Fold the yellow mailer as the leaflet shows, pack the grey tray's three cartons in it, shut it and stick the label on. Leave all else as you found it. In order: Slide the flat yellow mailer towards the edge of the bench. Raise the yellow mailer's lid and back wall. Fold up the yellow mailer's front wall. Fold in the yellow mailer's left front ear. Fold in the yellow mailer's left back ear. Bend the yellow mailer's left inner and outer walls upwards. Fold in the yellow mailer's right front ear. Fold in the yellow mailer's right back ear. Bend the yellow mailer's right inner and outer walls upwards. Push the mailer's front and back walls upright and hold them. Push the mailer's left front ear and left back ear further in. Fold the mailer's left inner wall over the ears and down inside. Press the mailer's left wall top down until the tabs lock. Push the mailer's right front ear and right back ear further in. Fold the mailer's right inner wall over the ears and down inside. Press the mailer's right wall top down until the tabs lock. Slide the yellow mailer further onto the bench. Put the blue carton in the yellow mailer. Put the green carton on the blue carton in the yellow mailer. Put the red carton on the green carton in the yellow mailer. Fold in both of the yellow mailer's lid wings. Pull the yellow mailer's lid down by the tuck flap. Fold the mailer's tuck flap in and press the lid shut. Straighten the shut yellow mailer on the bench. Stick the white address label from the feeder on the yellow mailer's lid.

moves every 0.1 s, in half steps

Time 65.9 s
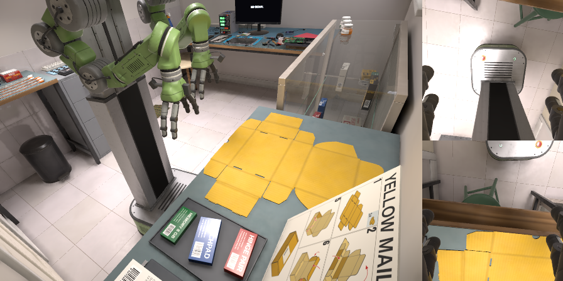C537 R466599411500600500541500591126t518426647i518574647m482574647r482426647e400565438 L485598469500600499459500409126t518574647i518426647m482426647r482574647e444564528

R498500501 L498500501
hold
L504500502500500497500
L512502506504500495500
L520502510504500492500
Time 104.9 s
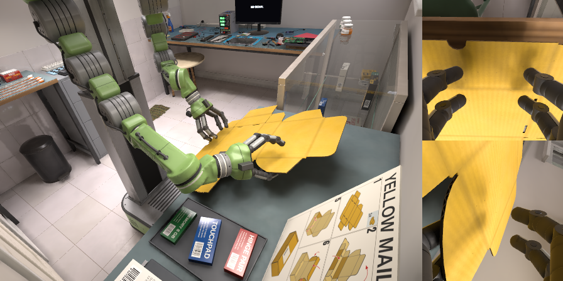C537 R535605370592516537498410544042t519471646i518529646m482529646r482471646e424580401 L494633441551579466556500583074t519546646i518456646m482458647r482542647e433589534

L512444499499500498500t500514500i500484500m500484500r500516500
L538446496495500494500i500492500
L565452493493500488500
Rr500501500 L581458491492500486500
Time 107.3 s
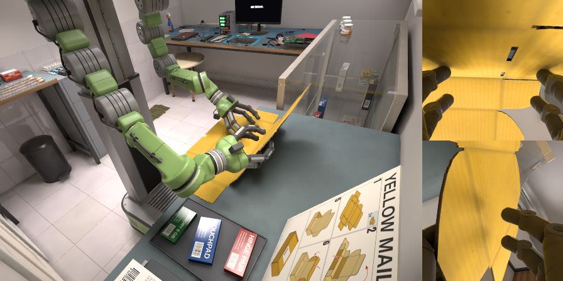C537 R525599378577518562452452574025t519477646i518518646m482518646r482481646e426575396 L524628438568557454556501583096t518557647i518445647m482445647r482555647e435592528

R458474537429452499500r500499500
R458480540427454500500 Li500496500
R452482546426460502500t500501499 Lt502495501i500496500
R446486551426464502500t500501499i500501500m500501500
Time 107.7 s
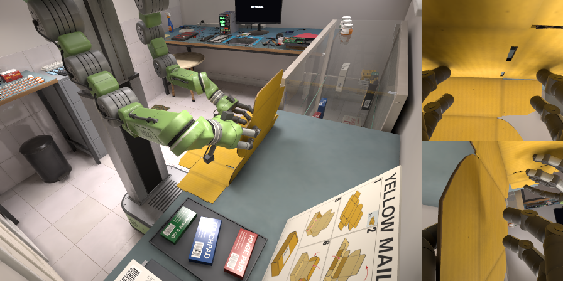C537 R514596387557554562430493571027t519477647i518519646m482519646r482480646e426576400 L524628438568557454556501583096t518556646i518445647m482445647r482555647e435592528

R439494555432468497500
R433502554440470493500e470548556 Le500500500
R427514553449472489500t500501500
R425526553456474488500 Lt503496500
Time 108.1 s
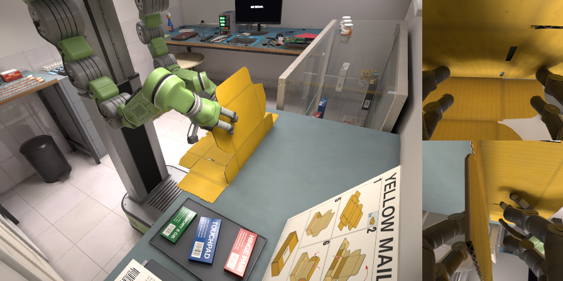C537 R499598398550574544418525551028t519477647i518520646m482520646r482479646e418586412 L524628438568557454555501583096t518556647i518444647m482445647r482555647e435592528

R425538550460476490500 Li500497499
R432542547462478494500
R453532534473484498500 Lt502495500
R475520517487492503500
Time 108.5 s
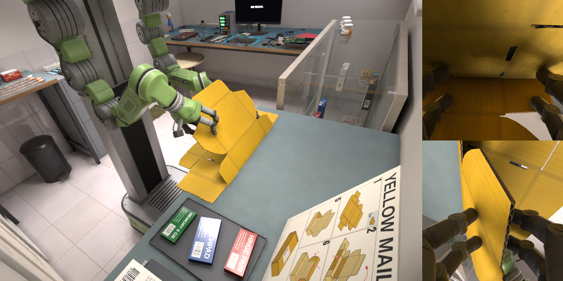C537 R487605405549581532414539533028t519477647i518520646m482520646r482479646e406595425 L524628438568557454555500583096t519556646i518444646m482445647r482555647e435592528

R492510506495496504500r500500501 Li500497500
R505500496504500502500
R536478475522508503500
R569458452544518504500 Lt502496501
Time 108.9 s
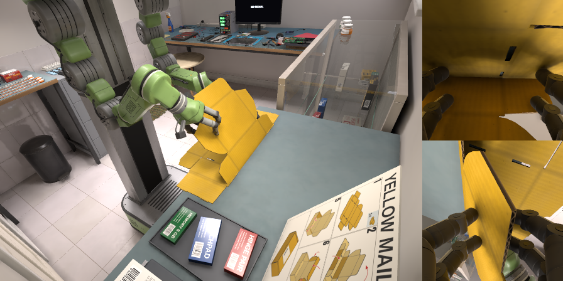C537 R492603403548579538414534539027t519477647i518520646m482520646r482479647e408594423 L524628438568557454555500583096t519556646i518443646m482445647r482555647e435592527

R587456433557526509500r500500499 Li500498501
R586468422564532514500
R574480413568534513500
R558492408572536508500i500501501m500501501
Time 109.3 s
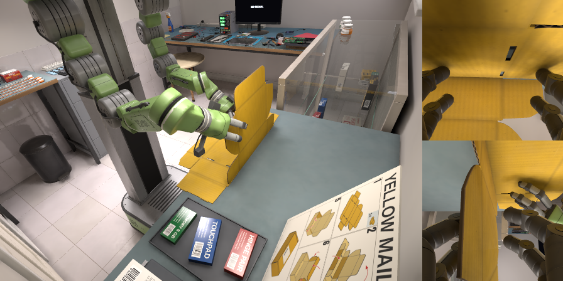C537 R509596387552560561424500565027t519477647i518520646m482520646r482479646e423580404 L524628438568557454556500583096t519556647i518444647m482445647r482555647e435592528

R536504402575538503500t500492501i500509502m500509502r500492502
R516512399576540500500t500478501i500524502m500524502r500477502
R496514402563538500500t500470500i500533500m500533500r500468500
R481512409548532501500t500475499i500527499m500527499r500473499
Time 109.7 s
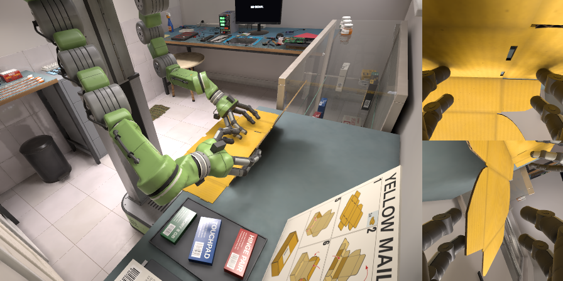C537 R511598367568528568442464573076t519453648i518545648m482545648r482455648e424568388 L524628438568557454556500583096t519556647i518445647m482445647r482555647e435592528

R475508428528526507500
R478502464504518515500i500507499r500493499
R480498497486510521500
R482494509478508524500
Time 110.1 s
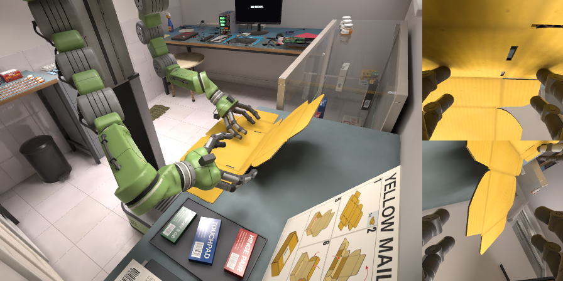C537 R506598360572535560455458579096t519444647i518555647m482555647r482445647e420569386 L524628438568557454556500583096t519556647i518445647m482445647r482555647e435592528

R482494509477508525500
R476494521467508536500 Lt501495500
R466492538452508552500 Li500496499
R462490549442510562500
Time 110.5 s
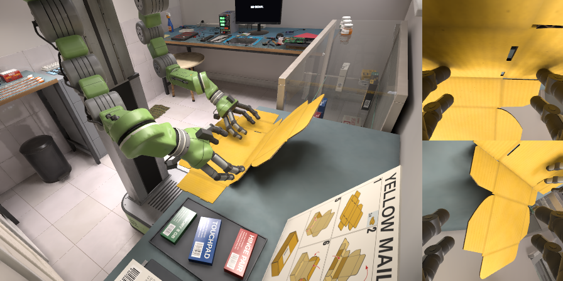C537 R500598365560570539473472592096t519444647i518556647m482555647r482444647e417576396 L524628437568557454556501583096t518556646i518445647m482445647r482555647e435592528

R466490554440512563500e528510569 Le500500500
R481500565456528561500 Le500506500
R501512580479550554500
R519524594492566546500 Li500497500
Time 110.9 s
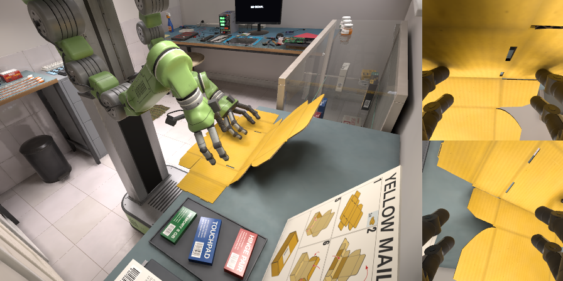C537 R496599379530595506507491599096t519444647i518556647m482555647r482444647e423578412 L524628438568557455555501583096t518556646i518444646m482445647r482555647e435592528

R529532601497574542500e535466569 Le498504501
R532544594501570537500 Lt502496501
R531560580502558529500
R525584556501536517500
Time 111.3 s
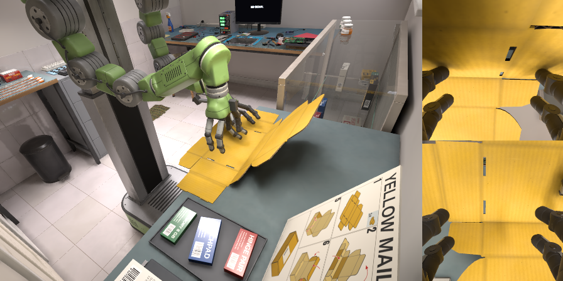C537 R502610397506600497553500585096t519444647i518556647m482555647r482444647e430573424 L524628438568557455555500584096t518555647i518443646m482445647r482555647e435592528

R520600533500516507500 Li500498501
R512600516
R506584508 Lt502497501
R504562505500498497500
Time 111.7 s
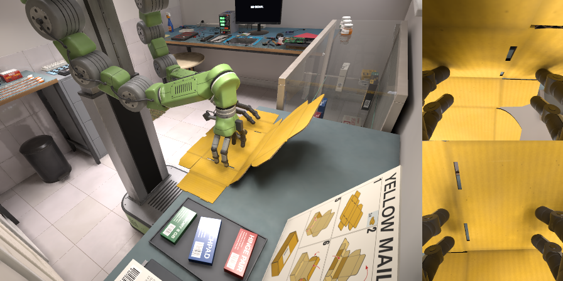C537 R504629401503600497556501583096t519444647i518556647m482555647r482444647e431579427 L524628438568557454555501583095t518556647i518444647m482445647r482555647e435592528

R501548502
R500530500
Lt502497500
hold
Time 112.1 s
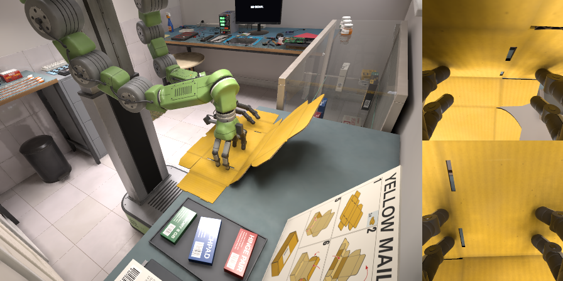C537 R505631401505600498555499583096t519444646i518555646m482555647r482444647e430580427 L524628438568557454555501583095t518555647i518444647m482445647r482555647e436593527

hold
L471484512511500514500
R496524498t500501501 L444452523518500524500i500498499
L421454528514500522500t501500500i500500499
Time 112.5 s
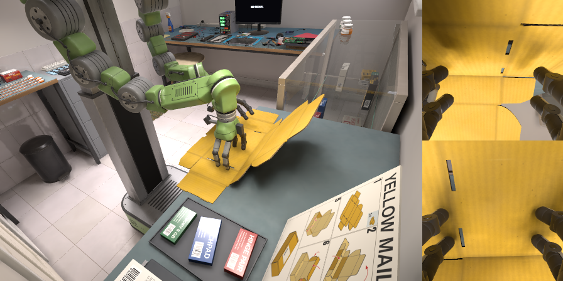C537 R505631401504600498555500584096t519444646i518556646m482555647r482444647e431580427 L516622441562567459555500583095t520553647i518442647m482445647r482555647e434590529

L401490535512500519500t499499500m500502500r500498500
L392510540512500516500t498494500i500506500m500508500r500492500
Rt499501500i500501502 L392516540512500516500t498491499i500512500m500511500r500489500
L390518541511500517500t499495500i500506501m500503500r500500499e492490562
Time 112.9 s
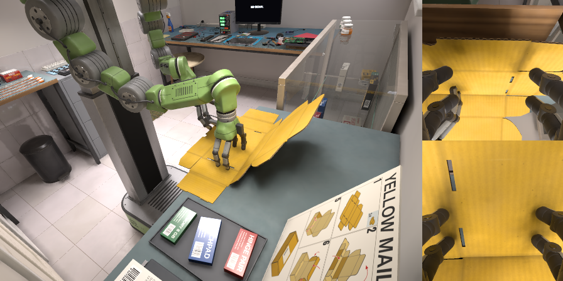C537 R505631401504600498555500584096t519444647i518556646m482555647r482444647e431580427 L493624450554576464555500583081t518547647i518450646m482452647r482547647e430586540

Re491514504 L394522539509500516500t500496500i500511501m500509500r500491500e503506556
L413544528509500511500t500505500i500502500m500502500r500498500e510510543
L440566513506500508500t500501500i500504500m500503500r500496500e514508525
R497526500 L472582496505500506500t500499500r500499500
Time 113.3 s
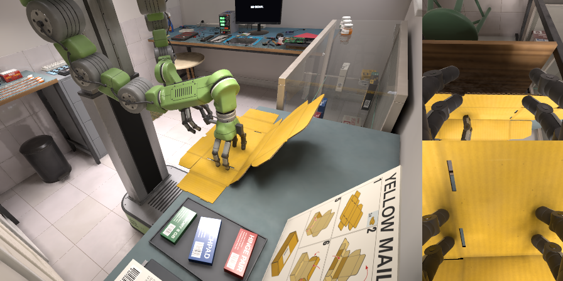C537 R505631401505600498555499583096t518444646i518556647m482555647r482444647e431581427 L477634455549581468555500584078t518548647i518455647m482456647r482545647e431587550

L500580480t500498500i500503500m500503500r500497500
Rt499501501 L530548467t500487499i500519498m500519498r500481498
L549508462t500499500i500501500m500500499r500501500
L545464470t500499500i500497500m500496500r500504500
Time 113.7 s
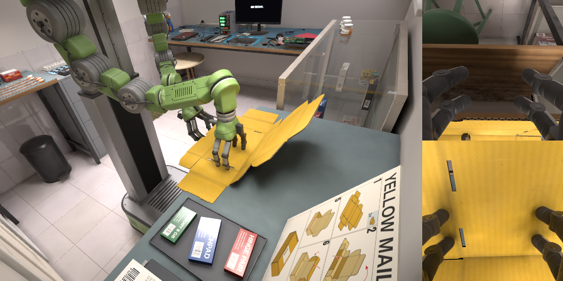C537 R505631401504600498555499583096t518444647i518556647m482555647r482444647e431581427 L483642449548582469555499584062t518541647i518463647m482464646r482537646e432591543

L531434484t500504500
L531418481m500492501r500506500
Ri500501501 L538422474m500492500r500506500
L550436464501500504500m500493500
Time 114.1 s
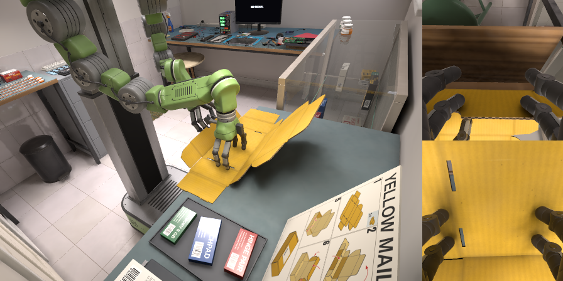C537 R505631401504600498556499583096t518444647i518556647m482555647r482444647e431581427 L489627445548582469555500583071t518544647i518457647m482458647r482544647e432589537

L563454454503500508500r500504500
L572480450511498517500m500495500r500503500
Rt500502501 L572498450515498523500
L549502465511500517500r500499500
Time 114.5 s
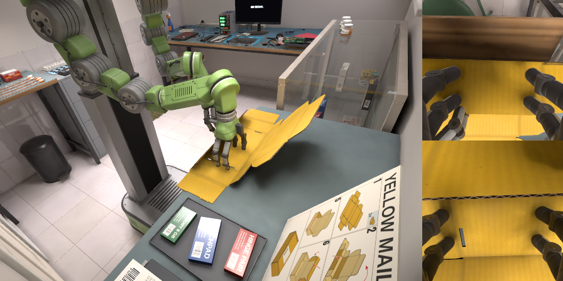C537 R505631401505600498556499583096t518444647i518556647m482555647r482444647e431581427 L503623436537590476555500584071t518544647i518456647m482454647r482547647e441587518

L517498489504500505500m500498500r500498500
Rt499502500 L482474516494500489500r500497500
R496526501 L461450538487498480500
L464444555485494487500m500502500
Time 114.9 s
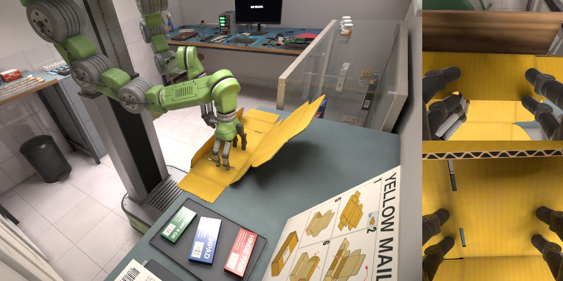C537 R505631401504600498556499583096t519444647i518556647m482555647r482444647e431580427 L498616441544585471555500584071t518544647i518456647m482452647r482544647e439586522

Rt499501500 L483454563488488501500m500503500
L511472560489476529500
L534488554490464550500t500497500i500503500m500502500r500497500
L546494550490458563500t500492500i500508500m500507500r500492500
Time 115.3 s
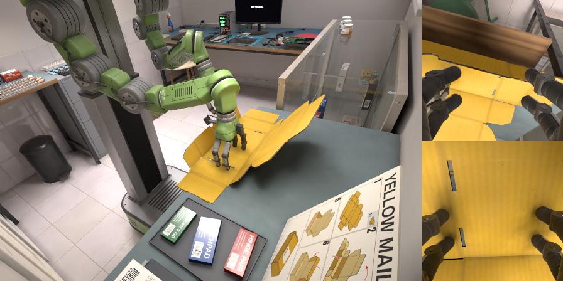C537 R505631401505600498556499583096t518444646i518556647m482555647r482444647e431581427 L501611454528591471534519592069t518542647i518457647m482455647r482543647e436583527

L548494549490458563500t500490500i500510500m500512500r500490500
L546494550490458563500t500493499i500510499m500511499r500490499e556462467
Rt499501501 L542494548491460560500t500499500i500501500m500501500r500499500e562472475
Re492508506 L527496529494476538500t500498500i500502500m500502500r500498500e540480487
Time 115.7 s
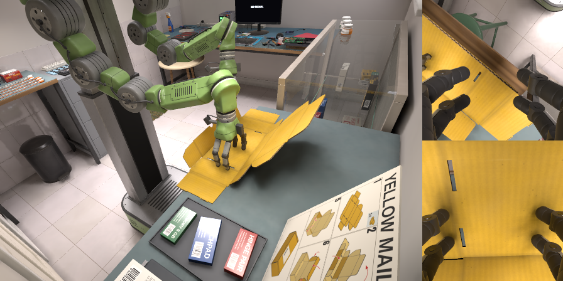C537 R505631401504600498556499583096t519444646i518556647m482555647r482444647e431580427 L509610464496594467495533594053t518535646i518466647m482464646r482534646e447575520

L512500509498492514500t500492499i500511498m500511498r500489498
Lt500483496i500525493m500526494r500475494
Rt499502501 Lt500499500i500502500m500502500r500498500
Ri500501501 Lt500506502i500491502m500492502r500509502
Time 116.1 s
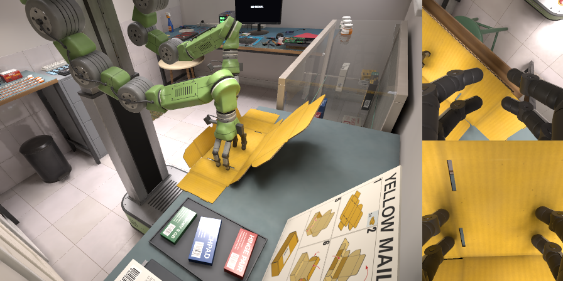C537 R505631401504600498555499583096t518444647i518556647m482555647r482444647e431580427 L509610465494594467493533594031t518526645i518479644m482478644r482521644e449574520

Ri500501500 L500502497
L502504496m500493501
L504506495
Lr500501500
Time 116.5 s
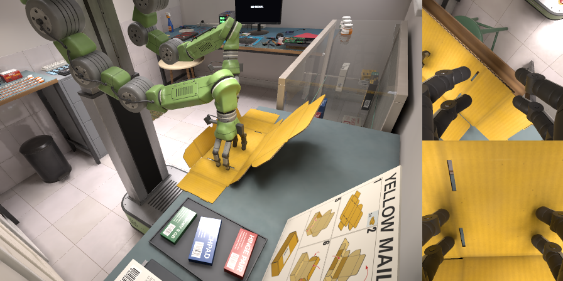C537 R505631401504600497556500583096t518444647i518556646m482555647r482444647e431580427 L510610464494594467493533594049t518532647i518467647m482467646r482533647e449574520

hold
L500500497
hold
Ri500500502 L502506496
L516532488
L531556478500502500500
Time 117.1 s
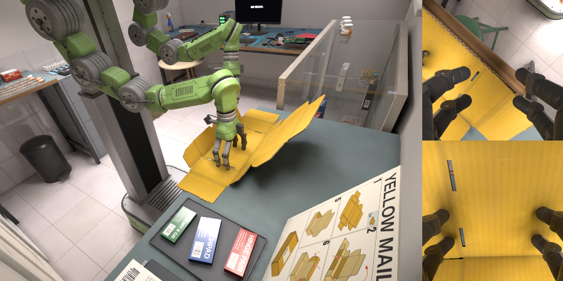C537 R505631401504600498556500583096t518444647i518556646m482555647r482444647e431580427 L511613463494594467493533594049t518532647i518467647m482467646r482533647e450575519

Rt500502500 L543556470500506497500
L546540462502512493500
L544508446505522486500
L536484432508532481500
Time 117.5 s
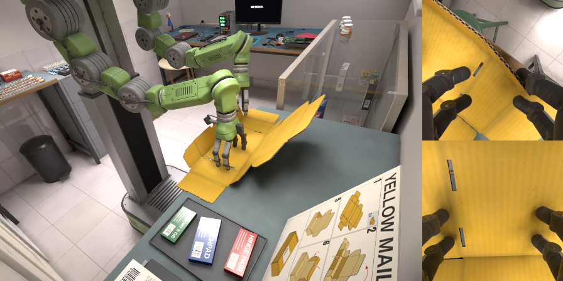C537 R505631401504600498555499583096t519444646i518556646m482555647r482444647e431580427 L519621455495595469504531595050t518534647i518467647m482467646r482533647e459577513

L515476421509538478500t500500499
L491482416508540481500t500499499
L468492422509540483500t500498499
L455500434509536483500
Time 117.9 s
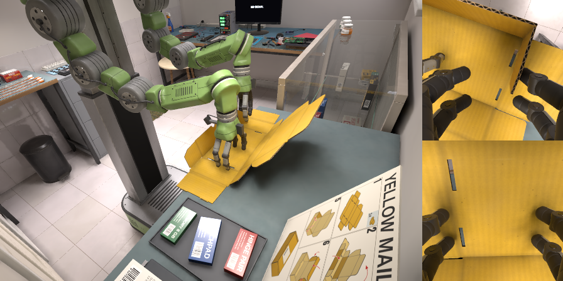C537 R505631401504600498555499583096t519444646i518556647m482555647r482444647e431580427 L519617439500597477535521591052t518535647i518467647m482467646r482533647e463575503

L465502461504522489500t500497499
L489494489502508496500
Rt499502501 L519456511499506496500t500497500
L542422526498512491500
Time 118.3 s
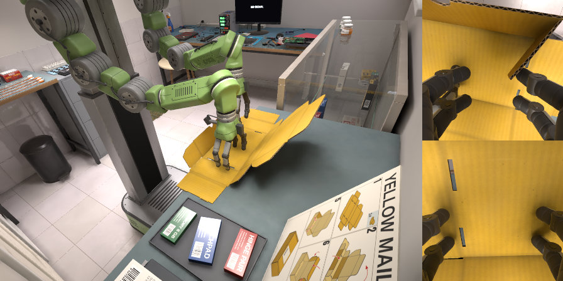C537 R505631401504600498555499583096t519444646i518556647m482555647r482444647e431580427 L516613435504598479546517587049t518533646i518467647m482467646r482533647e462574501

L568436543496532491500
Ri500499501 L591474554491552492500t500501500
Rt499501500e491510504 L605504558488562491500e565508516
Re491508504 L605520555488564491500e571510514
